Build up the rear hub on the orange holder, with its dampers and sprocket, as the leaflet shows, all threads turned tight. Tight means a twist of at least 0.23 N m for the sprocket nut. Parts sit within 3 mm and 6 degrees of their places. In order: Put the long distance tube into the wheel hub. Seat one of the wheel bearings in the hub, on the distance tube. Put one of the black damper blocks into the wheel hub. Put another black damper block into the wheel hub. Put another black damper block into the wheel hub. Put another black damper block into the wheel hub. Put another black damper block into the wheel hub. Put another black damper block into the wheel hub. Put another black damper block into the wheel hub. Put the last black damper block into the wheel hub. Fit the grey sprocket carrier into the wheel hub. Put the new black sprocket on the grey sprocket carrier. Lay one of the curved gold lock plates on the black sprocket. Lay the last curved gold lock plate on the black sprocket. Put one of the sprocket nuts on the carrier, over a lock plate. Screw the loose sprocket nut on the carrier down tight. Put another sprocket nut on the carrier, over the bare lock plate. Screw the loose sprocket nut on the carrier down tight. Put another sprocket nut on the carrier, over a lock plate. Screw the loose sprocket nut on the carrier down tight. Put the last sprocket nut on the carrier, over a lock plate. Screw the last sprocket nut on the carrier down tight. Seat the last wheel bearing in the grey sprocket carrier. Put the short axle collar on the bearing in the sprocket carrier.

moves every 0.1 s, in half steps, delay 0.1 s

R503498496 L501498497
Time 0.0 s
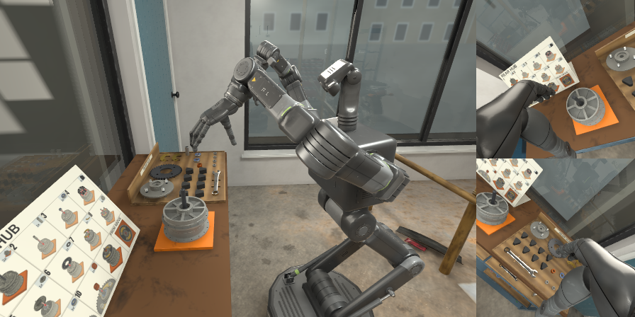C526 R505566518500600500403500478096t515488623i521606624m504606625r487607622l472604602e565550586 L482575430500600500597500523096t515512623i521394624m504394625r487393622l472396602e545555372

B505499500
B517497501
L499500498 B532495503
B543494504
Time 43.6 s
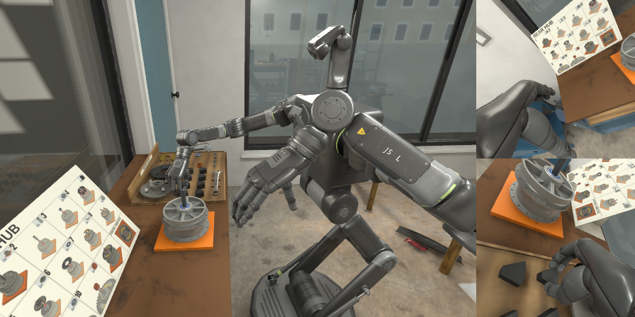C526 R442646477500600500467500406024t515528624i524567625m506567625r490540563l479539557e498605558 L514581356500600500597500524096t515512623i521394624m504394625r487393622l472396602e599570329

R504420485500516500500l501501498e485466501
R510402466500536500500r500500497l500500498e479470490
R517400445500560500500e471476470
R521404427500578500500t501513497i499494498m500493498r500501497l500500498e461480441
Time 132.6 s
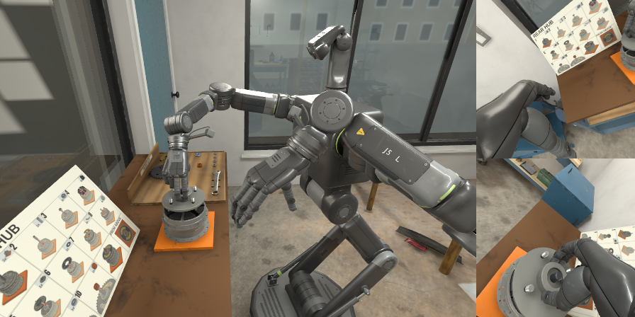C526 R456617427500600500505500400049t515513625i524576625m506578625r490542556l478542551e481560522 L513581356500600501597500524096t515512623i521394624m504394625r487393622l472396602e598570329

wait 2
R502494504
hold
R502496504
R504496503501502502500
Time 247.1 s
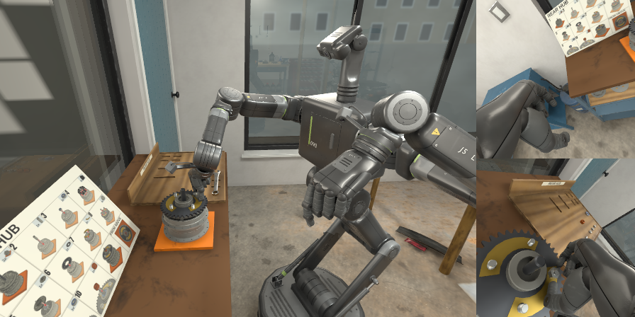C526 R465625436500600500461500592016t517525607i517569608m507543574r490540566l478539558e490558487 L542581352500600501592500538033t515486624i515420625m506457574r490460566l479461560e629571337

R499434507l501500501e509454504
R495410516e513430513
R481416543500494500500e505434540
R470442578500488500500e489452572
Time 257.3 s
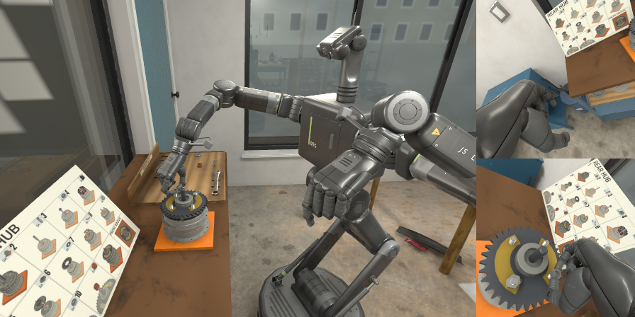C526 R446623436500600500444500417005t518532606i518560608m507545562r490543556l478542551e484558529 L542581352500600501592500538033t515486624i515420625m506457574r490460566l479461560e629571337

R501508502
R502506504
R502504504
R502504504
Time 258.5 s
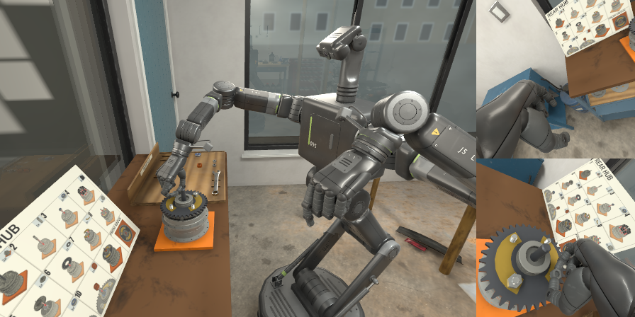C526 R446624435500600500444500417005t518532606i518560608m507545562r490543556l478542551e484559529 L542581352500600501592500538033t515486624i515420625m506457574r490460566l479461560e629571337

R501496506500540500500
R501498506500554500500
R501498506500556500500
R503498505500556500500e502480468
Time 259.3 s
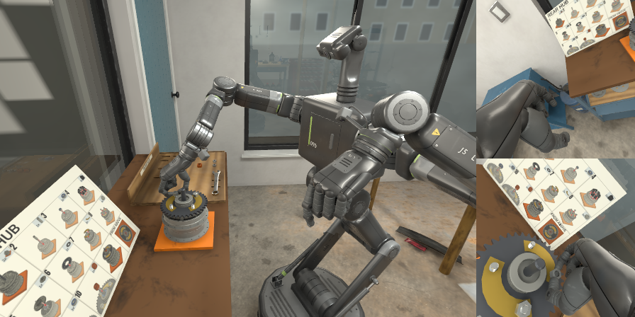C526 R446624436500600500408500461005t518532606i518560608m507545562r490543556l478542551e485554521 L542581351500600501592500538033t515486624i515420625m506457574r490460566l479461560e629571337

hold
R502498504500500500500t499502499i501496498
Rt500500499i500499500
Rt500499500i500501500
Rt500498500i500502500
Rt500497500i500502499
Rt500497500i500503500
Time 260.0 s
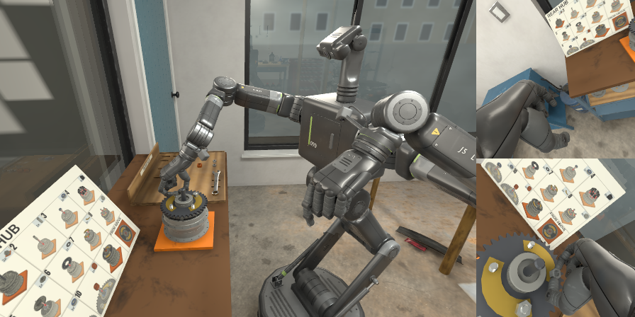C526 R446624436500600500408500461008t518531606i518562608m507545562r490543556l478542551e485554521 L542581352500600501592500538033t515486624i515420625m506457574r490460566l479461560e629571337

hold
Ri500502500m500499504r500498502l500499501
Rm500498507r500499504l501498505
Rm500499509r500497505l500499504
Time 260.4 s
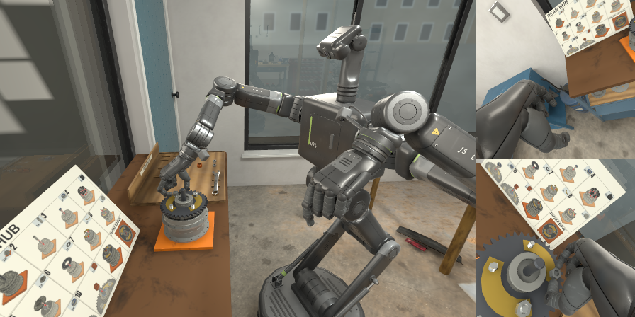C526 R446624436500600500408500461012t518528606i518565608m507544565r490542557l478541551e485554521 L542581352500600501592500538033t515486624i515420625m506457574r490460566l479461560e629571337

R493498508500492500500r500499506l501499506
R482498518500476500500m499501504
R477498512500464500500r500501503l501499504
R481498489498460501500m500500502r500500502l500500502
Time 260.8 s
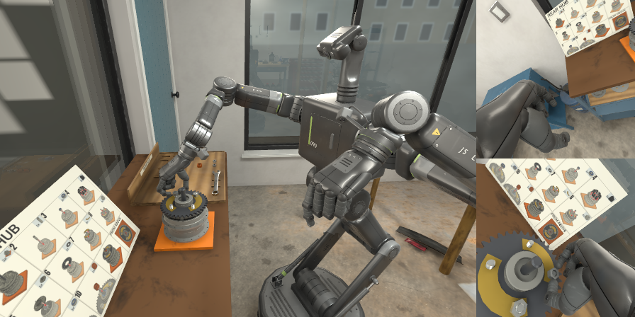C526 R444625438500600500413500452012t518528607i518565608m506543573r490540564l479539558e485555525 L542581351500600501592500538033t515486624i515420625m506457574r490460566l479461560e629571337

R498498470498458501500r500500502
R516498465500458500500t500501500
R532496475500466500500e500498496
R543498487t504502499
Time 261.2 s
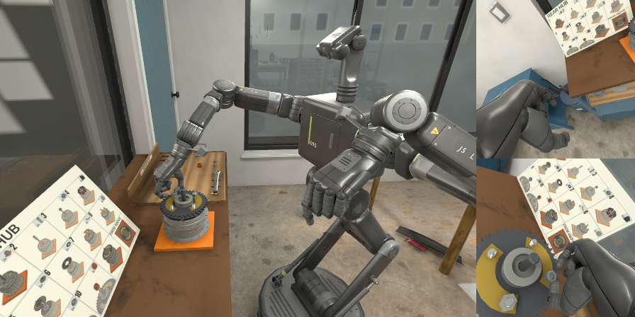C526 R444624434500600501430501429013t514527608i518565608m506543574r490540566l479539560e484557524 L542581352500600501592500538033t515486624i515420625m506457574r490460566l479461560e629571337

R537498506t504503498
R523500529500500500500t501501499
R505498540
R487498540
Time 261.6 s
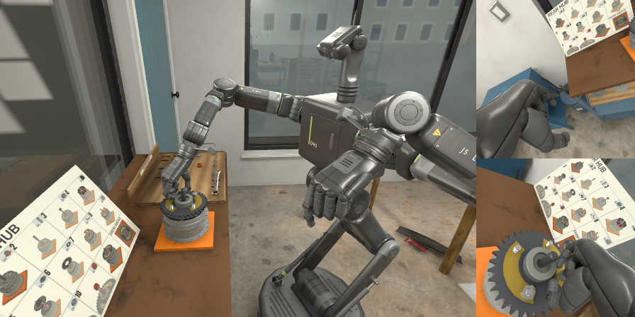C526 R450624435500600500433500426011t518529606i518566608m506543574r490540566l479539560e485556529 L542581351500600501592500538033t515486624i515420625m506457574r490460566l479461560e629571337

R471500530i499499499
R453500522i499497499
R448502508i498496498
R470500481i499495498
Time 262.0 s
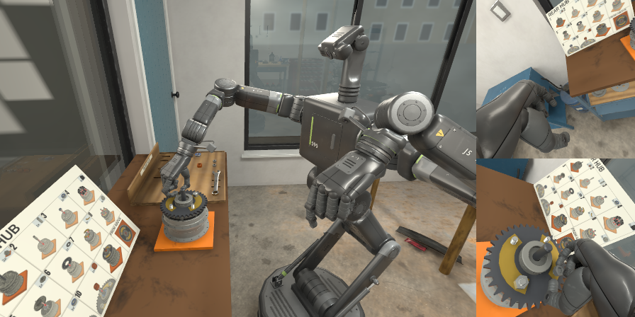C526 R445624438500600501433500425012t518529606i517567608m506543574r490540566l479539560e485558530 L543581351499600501592500538033t515486624i515420625m506457574r490460566l479461560e629571337

R495498464i500499499
R519496462i500500501e498492465
R534496474e501488484
R546496488e504484503
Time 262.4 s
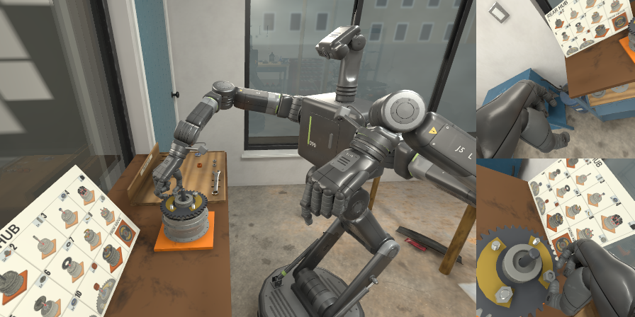C526 R442625434500600501433501426011t514528606i518565607m506543574r490540566l479539560e484558525 L541581352500600501592500538033t515486624i515420625m506457574r490460566l479461560e629571337

R543498505t507501499
R525500528
R504500538t500500501
R486498538t499500500i500500499
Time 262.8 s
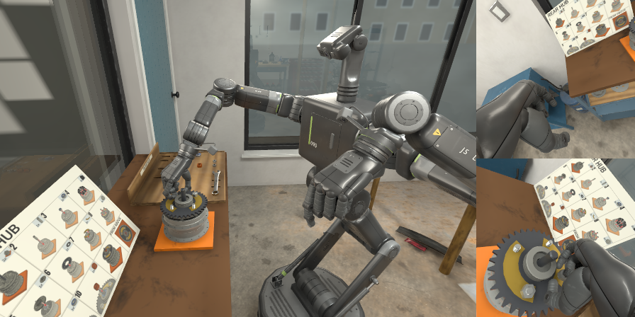C526 R450625435500600500433500426011t519529606i518565608m506543574r490540566l479539560e485556529 L542581351500600501592500538033t515486624i515420625m506457574r490460566l479461560e629571337

R469498531
R453500522
R448502508
R470502481i500496498
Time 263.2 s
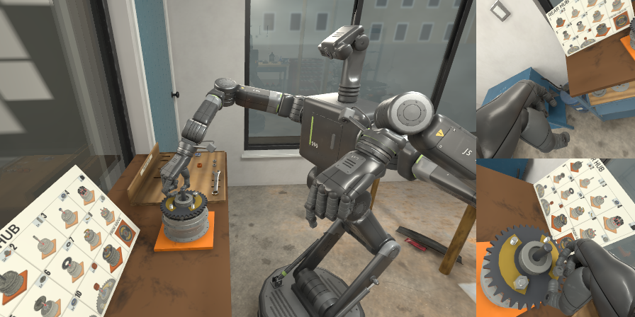C526 R445625438500600501433500426012t518529606i518567608m506543574r490540566l479539560e485558529 L542581351499600501592500538033t515486624i515420625m506457574r490460566l479461560e629571337

R495498464i500499500
R519496462e500490469
R534496474
R546496488
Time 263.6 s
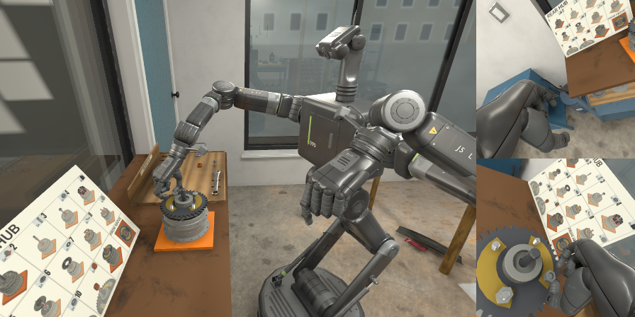C526 R443625434500600501433500426011t512528606i517565608m506543574r490540566l479539560e484557524 L541581352500600501592500538033t515486624i515420625m506457574r490460566l479461560e629572337

R545496504t508501499
R525498528
R505500540t501500500
R486500538t499500500
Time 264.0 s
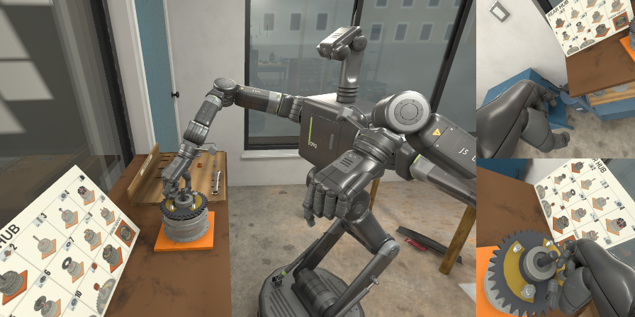C526 R450625435500600500433500426011t519528606i517566608m506543574r490540566l479539560e485556529 L542581351499600501592500538033t515486624i515420625m506457574r490460566l479461560e629572337

R468498530
R452500520t499500500
R446500509
R467504488
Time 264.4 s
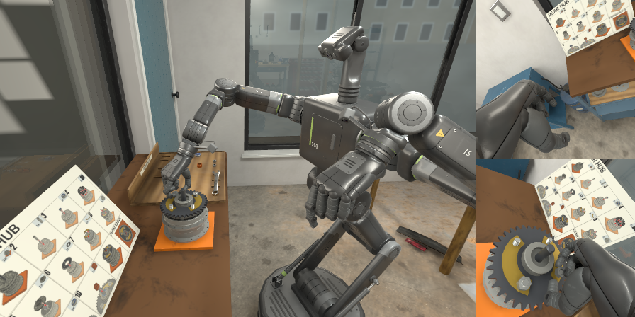C526 R445625438500600501433500425012t518528606i518567608m506543574r490540566l479539560e485558529 L543581351499600501592500538033t515486624i515420625m506457574r490460566l479461560e628572337

R493498468e496498462
R519496462e498492465
R533494472e502488486
R546496488e503488501
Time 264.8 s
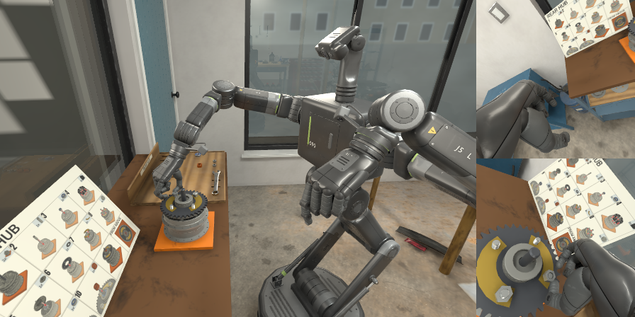C526 R443625434500600501433501426012t512528607i518565608m506543574r490540566l479539560e484557524 L541581352500600501592500538033t515486624i515420625m506457574r490460566l479461560e629571337

R541498506t506502499
R523498529
R504498538t500501500
R486500538t499500500
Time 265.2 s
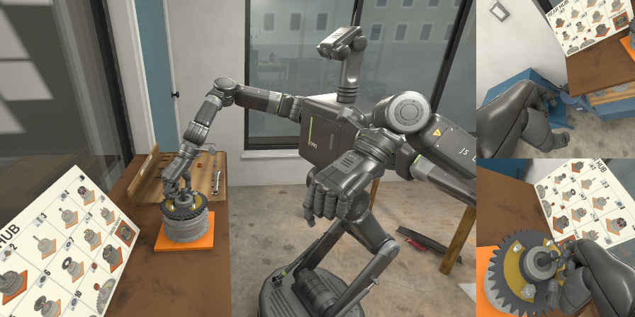C526 R450625435500600500433500426011t518529606i517566608m506543574r490540566l479539560e485556529 L542581351500600501592500538033t515486624i515420625m506457574r490460566l479461560e629572337

R470500533
R457500531
R456502529
Ri500495498
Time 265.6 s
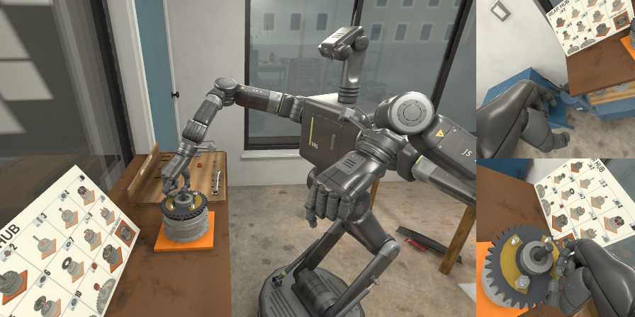C526 R445625439500600501433500425012t517529606i517568609m506543574r490540566l479539560e485557531 L543581351499600501592500538033t515486624i515420625m506457574r490460566l479461560e628572337

hold
Ri500499500
Ri500501500
R500496500
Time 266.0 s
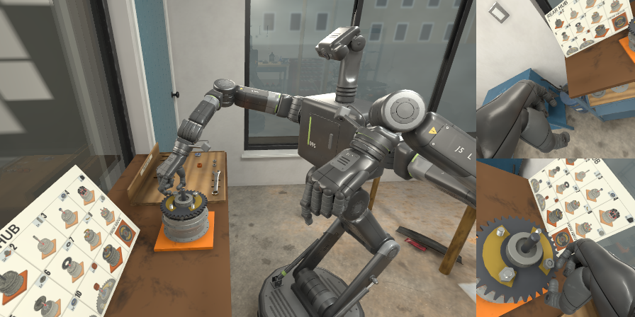C526 R444625440500600500433500426010t517529606i518565607m506543574r490540566l479539560e485557531 L542581352500600501592500538033t515486624i515420625m506457574r490460566l479461560e629571337

R499498503
R498498505
R501498506
hold
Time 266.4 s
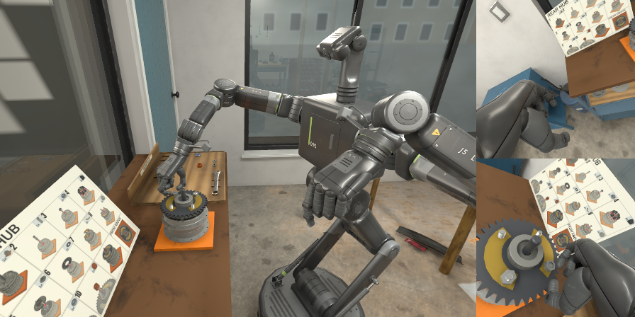C526 R444625440500600500433500426011t517529606i518566607m506543574r490540566l479539560e485557531 L542581352500600501592500538033t515486624i515420625m506457574r490460566l479461560e629572337

R502498504
hold
hold
R493498481
R487498462e495502458
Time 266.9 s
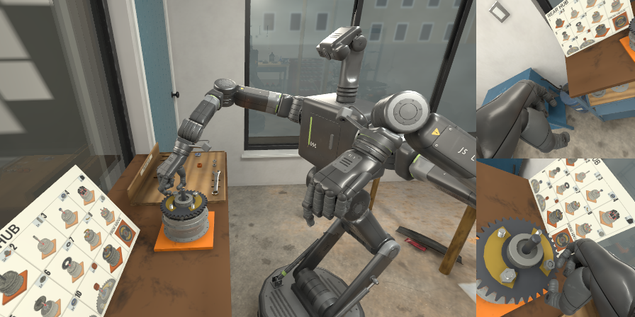C526 R444625440500600500433500426011t517529606i518566607m506543574r490540566l479539560e485557530 L542581352500600501592500538033t515486624i515420625m506457574r490460566l479461560e629571337

R501498457e496496457
R520498468e500490473
R538500486
R542498499t505501499
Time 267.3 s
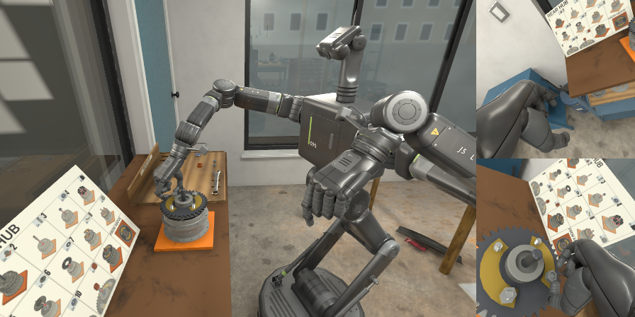C526 R445625434500600501433501426012t514528607i518566607m506543574r490540566l479539560e484556524 L542581352500600501592500538033t515486624i515420625m506457574r490460566l479461560e629571337

R530498521
R515498535t501500500
R496498540
R477498539i500498500
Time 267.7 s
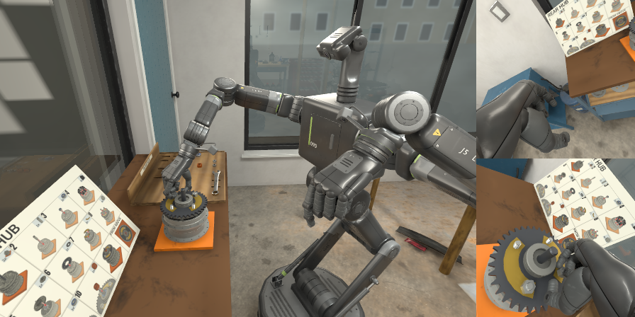C526 R450625436500600500433500425012t518529606i518568608m506543574r490540566l479539560e485556529 L542581351500600501592500538033t515486624i515420625m506457574r490460566l479461560e629571337

R458500528t499500500
R446502518i499495499
R460504496e495506473
R483498471i500497499e496498462
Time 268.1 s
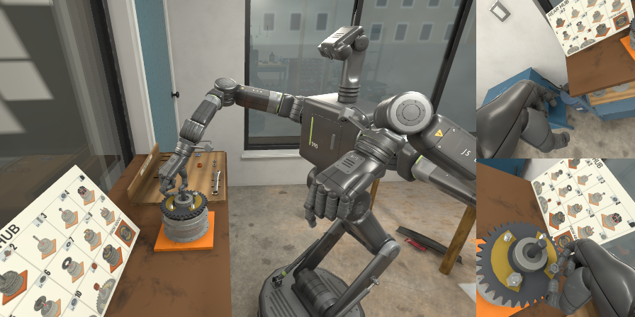C526 R443625439500600501433500426011t517528606i518565608m506543574r490540566l479539560e485557529 L542581352500600501592500538033t515486624i515420625m506457574r490460566l479461560e628571337

R510496462i499500500e498494465
R528498466e500494478
R539496485t502501500i500501500e501490493
R540496500i500501500
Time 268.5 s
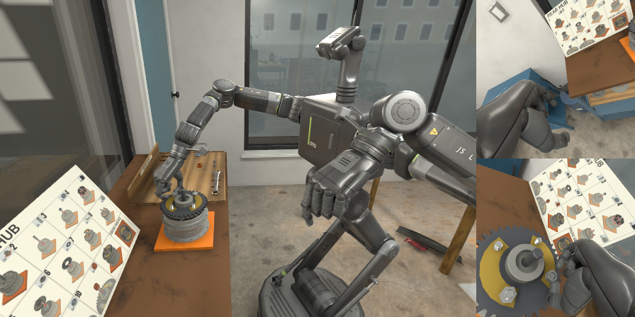C526 R445625434500600501433501426012t514528607i518564608m506543574r490540566l479539560e484556524 L542581352500600501592500538033t515486624i515420625m506457574r490460566l479461560e629571337

R529496521t503501499
R514502538t501500500
R495498543
R477500539t499500500
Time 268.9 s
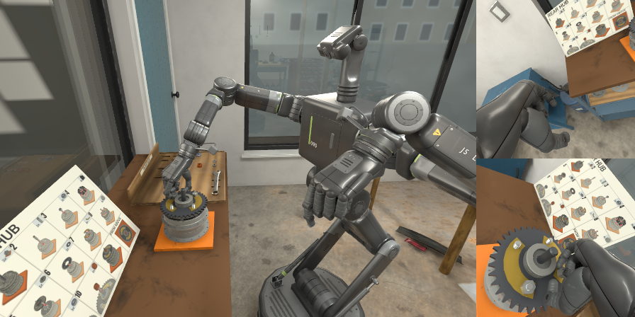C526 R450625436500600500433500425012t518529606i518568608m506543574r490540566l479539560e485555529 L542581351500600501592500538033t515486624i515420625m506457574r490460566l479461560e629571337

R458502528i499496499
R446502518i499495499
R465502493i500493498
R485498470i500498499
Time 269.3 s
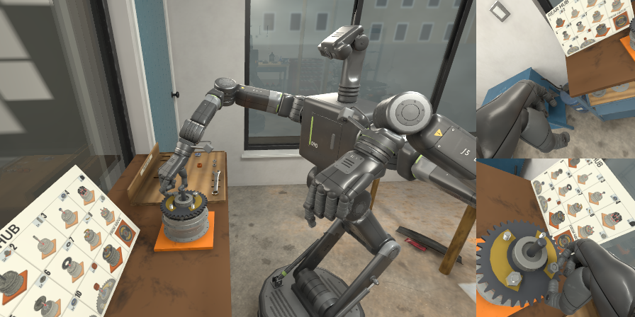C526 R443625439500600501433500426011t517528606i517565608m506543574r490540566l479539560e485557529 L542581352500600501592500538033t515486624i515420625m506457574r490460566l479461560e629571337

R509496460i500501500e498496465
R526498467i500501500e501488475
R538496486
R541496502t504501499
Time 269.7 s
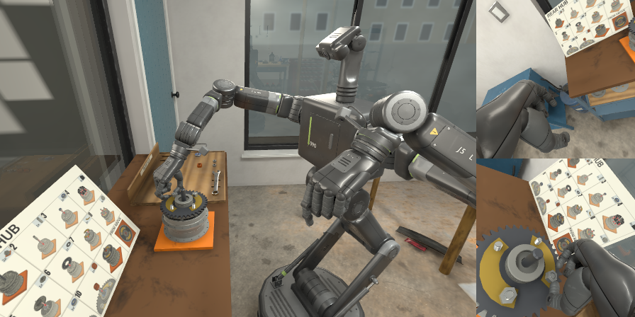C526 R445626434500600501433501426012t514527607i518565608m506543574r490540566l479539560e484556524 L542581352500600501592500538033t515486624i515420625m506457574r490460566l479461560e629571337

R530498523t503501499
R514500538t501500500
R494498541
R478500536
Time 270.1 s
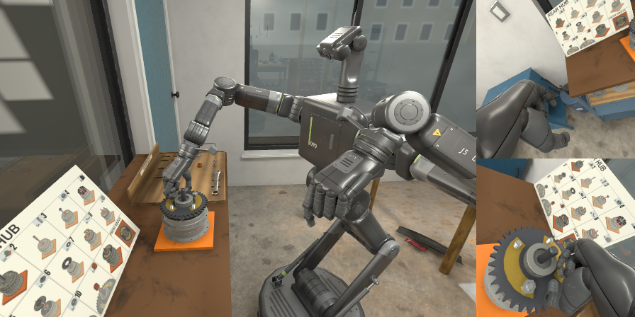C526 R450625436500600500434500425013t518528606i518568608m506543574r490540566l479539560e485555529 L542581351500600501592500538033t515486624i515420625m506457574r490460566l479461560e629571337

R460500527
R448502517i499495499
R465502493i500493498
R485498470e495500460
